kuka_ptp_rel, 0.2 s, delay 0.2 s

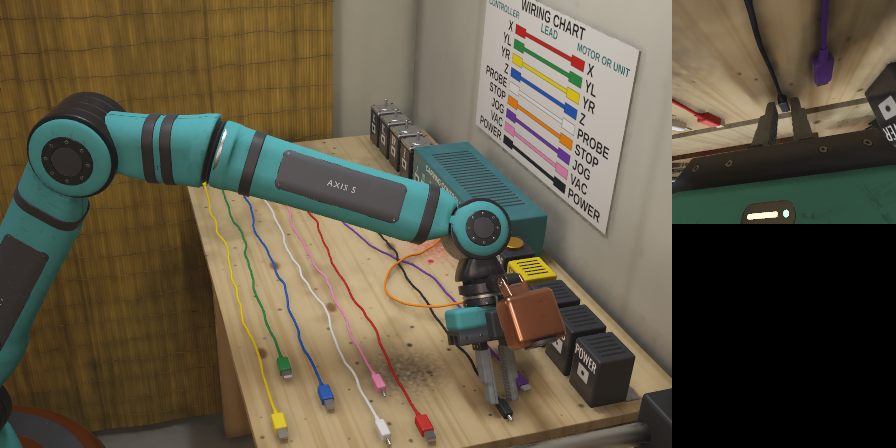R joints 15 25 81 -35 65 82, 883 -335 863, 6 -56 -83, 99 11 0, 19. Camera 518 -1138 1587, 15 87 -48, 99 -17 0

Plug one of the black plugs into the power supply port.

PTP_REL {A1 0.07, A2 -0.11, A3 0.19, A4 -0.02, A5 -0.42, A6 0.22}
GRIP(0.0)
